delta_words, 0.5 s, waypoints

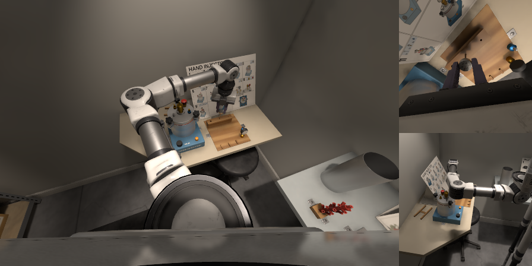R 117 516 511, 0 100 0, 98 0 -22, 27. Base. Head -1 55. Camera 625, 0 82 57, 100 0 0

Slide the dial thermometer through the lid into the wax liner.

R left 1 up 45 close 27 B500500500 E500500
